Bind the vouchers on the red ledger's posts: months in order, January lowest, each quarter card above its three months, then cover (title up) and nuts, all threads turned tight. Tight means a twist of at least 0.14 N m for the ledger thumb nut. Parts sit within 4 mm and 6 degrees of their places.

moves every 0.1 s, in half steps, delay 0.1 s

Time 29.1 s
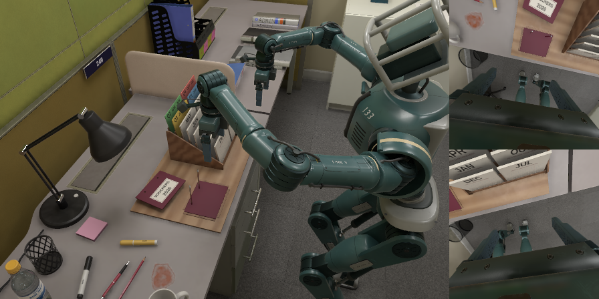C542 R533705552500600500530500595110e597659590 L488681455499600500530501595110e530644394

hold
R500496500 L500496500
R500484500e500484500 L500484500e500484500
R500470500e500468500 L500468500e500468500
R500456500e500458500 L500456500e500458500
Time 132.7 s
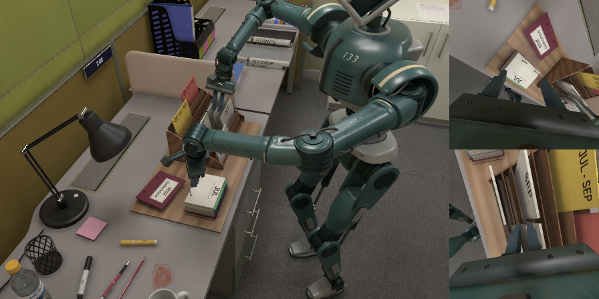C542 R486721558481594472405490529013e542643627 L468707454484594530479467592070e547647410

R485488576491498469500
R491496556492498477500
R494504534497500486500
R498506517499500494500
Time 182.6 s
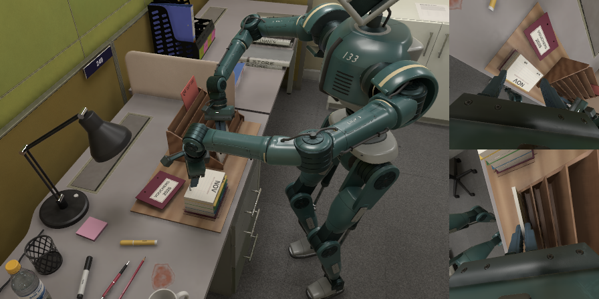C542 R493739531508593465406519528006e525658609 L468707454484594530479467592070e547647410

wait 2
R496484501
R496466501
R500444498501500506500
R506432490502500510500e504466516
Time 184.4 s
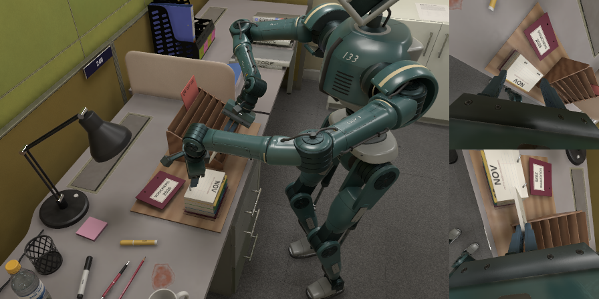C542 R495717506447583483416452525005e513655588 L468707454484594530479467592070e547647410

R493508454511500536500
R493510452511500536500
R491510453511500536500
R491512453510500535500
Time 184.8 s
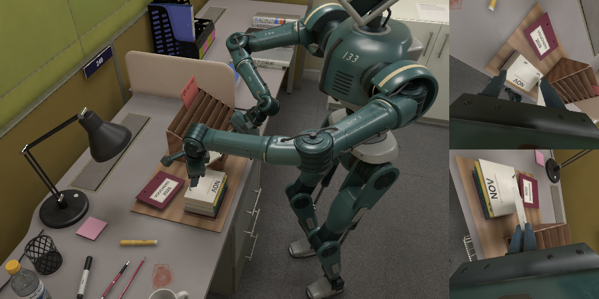C542 R493718496427567489432429519005e510661570 L468707454484594530479467592070e547647410

R489516453510500535500
R487518456511500536500e514524421
R485518456511498536500e518522422
R485520456510498535500
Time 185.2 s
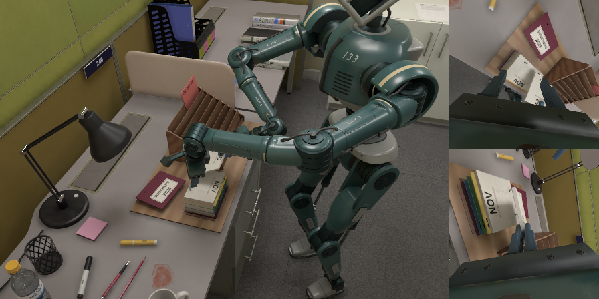C542 R491722486411546493454412513005e512667553 L468707454484594530479467592070e547647410

R483524455511500536500
R483524455510500535500
R486524458509500531500
R487526462509498527500
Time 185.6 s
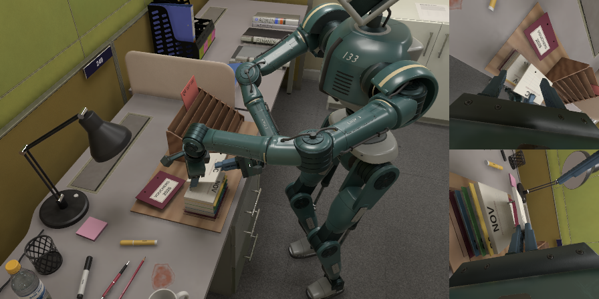C542 R487726476402521496479402506005e518674538 L468707453484594530479467592070e547647410

R491522471506498515500e536536471
R496518483501500506500e524528488
R499510494e512514497
R500504498
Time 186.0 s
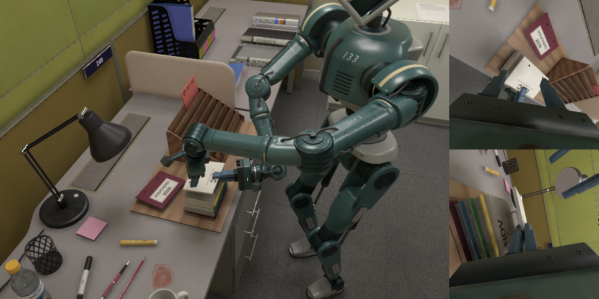C542 R485731470400508496492400502005e526681530 L468707453484594530479467592070e547647410

hold
hold
R500504502500500498500
R499506502499500496500e500508508
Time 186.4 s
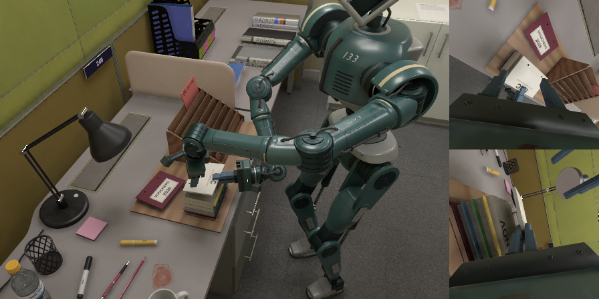C542 R485732469400508496492400502005e527682530 L468707453484594530479467592070e547647410

R498510500499500494500e503514512
R500514500499500494500e505514511
R500518500498500492500
R500520500497500488510
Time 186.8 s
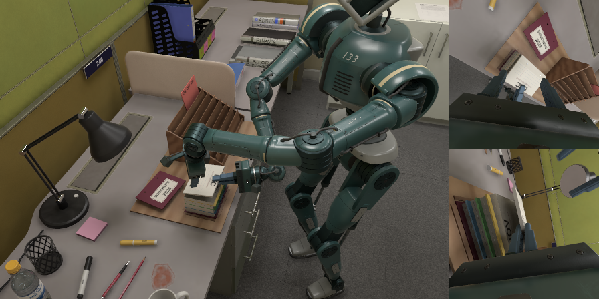C542 R485734470401512496488401503005e527684532 L468707454484594530479467592070e547647410

R500514500498500492508
hold
R500502502500500500500
hold
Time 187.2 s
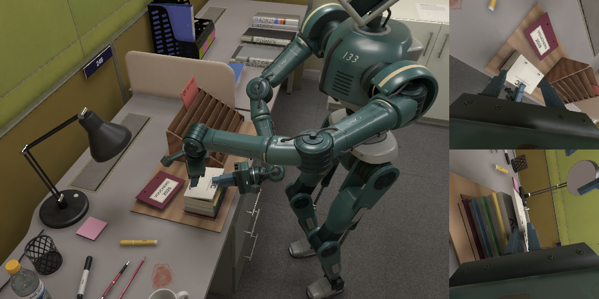C542 R485737470402517496483402504013e527685533 L468707453484594530479467592070e547647410

R500500500
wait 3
R514498499
R531496499
R543486508500500498500
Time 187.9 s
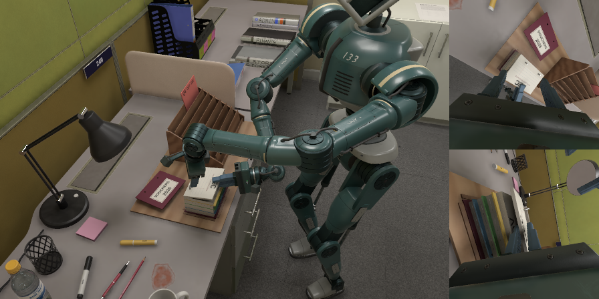C542 R486737470401517496483402504013e528685533 L468707453484594530479467592070e547647410

R544474522499500494500
R522466548495500487500
R497466573492500477500e446464583
R475470591491502469500e443452606
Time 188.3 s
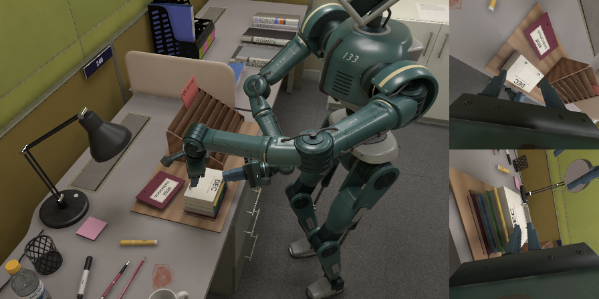C542 R494732475403522495478403505013e524683539 L468707453484594530479467592070e547647410

R465474595490502465500e453450620
R461476596490500465500e467448627
R463478593490500465500e480444630
R463476593489502464500e494440629
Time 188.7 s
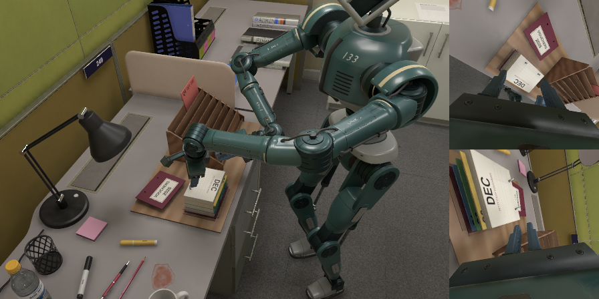C542 R488726494411545493455412512013e514673564 L468707453484594530479467592070e547647410

R465476593489502464500e508438628
R465476595490500465500e522436624
R465476595490500465500e534436615
R467476592489500464500e544438605
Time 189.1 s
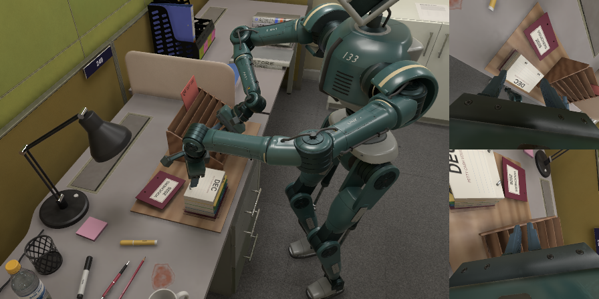C542 R480721515426566489433428519013e515659591 L468707453484594530479467592070e547647410

R465474595489500464500
R467476594489500464500
R467474594489502464500
R469474592489502464500
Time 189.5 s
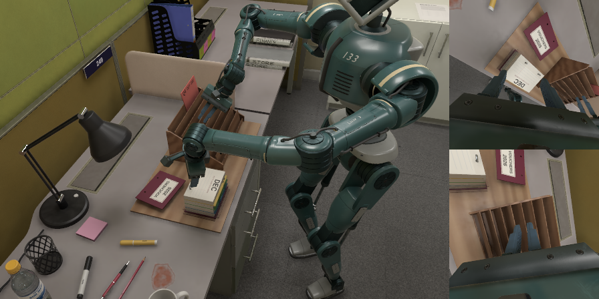C542 R473716535446582483417450524013e526647612 L468707454484594530479467592070e547647410

R469474592489500464500
R469472592489500464500
R469470592489500464500
R471472591489500464500
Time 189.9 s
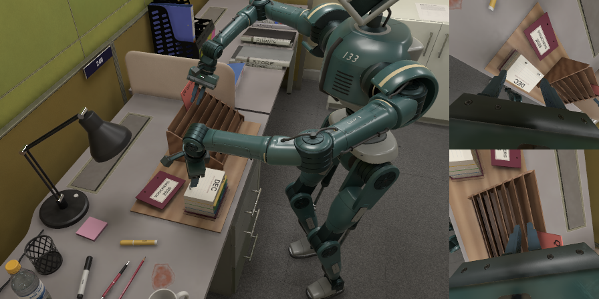C542 R466710555469592476407476528013e534642621 L468707454484594530479467592070e547647410

R470472590489498464500
R471476585490498465500e476494479
R474482578491500471500e466496471
R482492560495500479500e471500472
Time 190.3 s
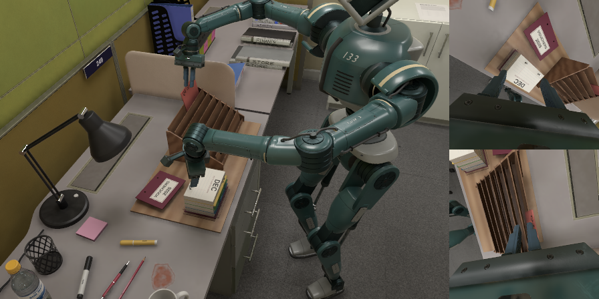C542 R459704575494595468404504529013e532641619 L468707454484594530479467592070e547647410

R491502539497500488500
R495504520499500494500
hold
hold
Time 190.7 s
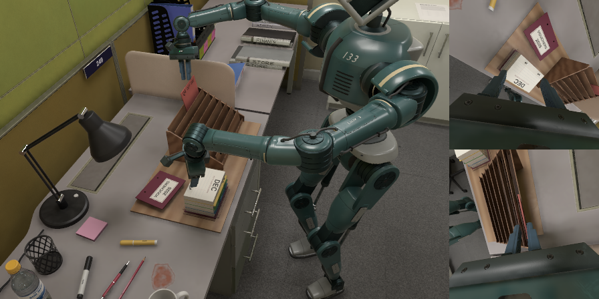C542 R456703584505593465405516528013e527641614 L468707454484594530479467592070e547647410

R500502500
hold
hold
R502514500
R506528499
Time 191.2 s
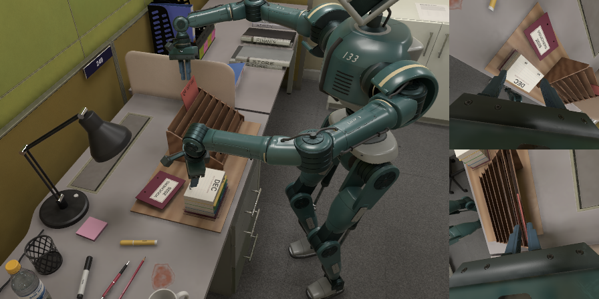C542 R456703584505594465405516528013e527641614 L468707453484594530479467592070e547647410

R510536498
R510536498500500498500
R508532498499500494500
R503524497499500494500
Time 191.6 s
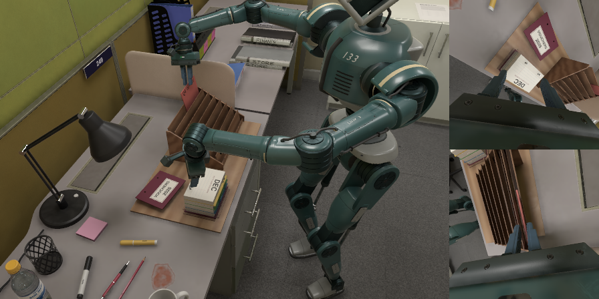C542 R458710584506594465405516528013e528644615 L468707454484594530479467592070e547647410

R501512498
R502504500
hold
R500500500500500500487
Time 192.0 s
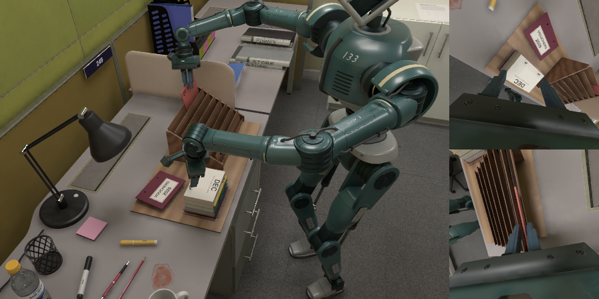C542 R459713583508593464406519528013e527645614 L468707454484594530479467592070e547647410

hold
hold
hold
hold
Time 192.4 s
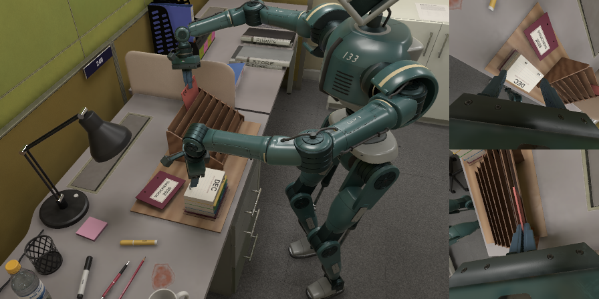C542 R459713583508593464406519528002e527645614 L468707454484594530479467592070e547647410

hold
R498484500
R496466501
R500440500501500504500
R507424494502500510500e523466527
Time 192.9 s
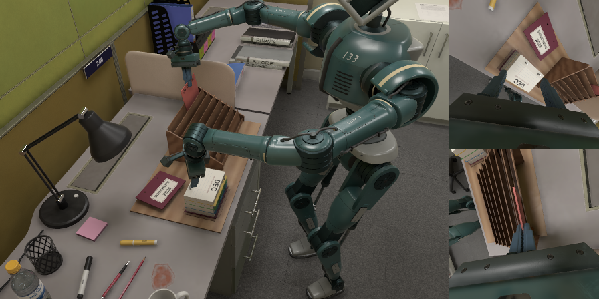C542 R458710583508593464406519528002e527644614 L468707454484594530479467592070e547647410

R522428478507500519500
R533448459509500527500
R534474438510500533500
R533496422510500533500
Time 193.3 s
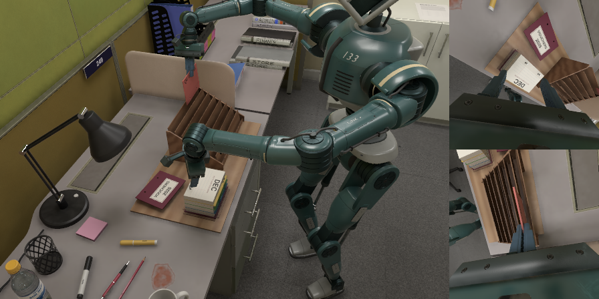C542 R462696579495595469404505529002e535638622 L468707453484594530479467592070e547647410

R532510410510500535500
R531518406508498535500
R530520404508498535500
R528522405510500535500e468504479
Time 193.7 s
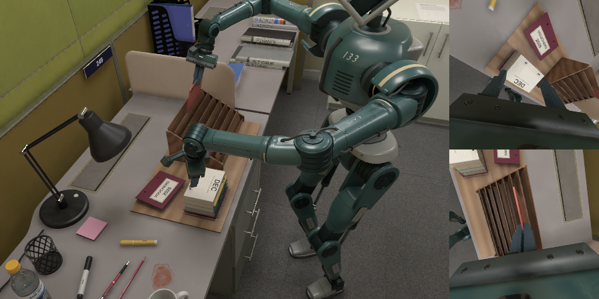C542 R469697561470593476407477528002e540639625 L468707453484594530479467592070e547647410

R526524403510500535500e455502466
R524524406511500536500e445512452 Le498502500
R524528406511500536500
R523528406511500536500
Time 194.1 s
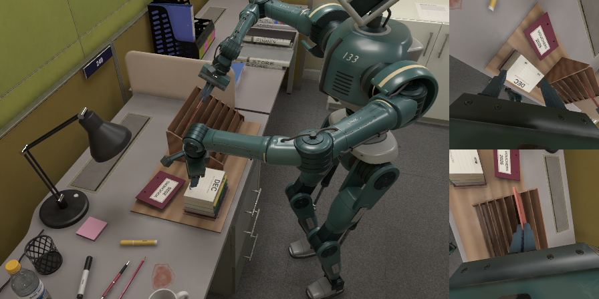C542 R475702540447583483416452525002e531640618 L468707453484594530479467592070e547647410

R519530407511500536500
R521532407509500537500
R519532407509500537500e447554383
R517532409511500536500
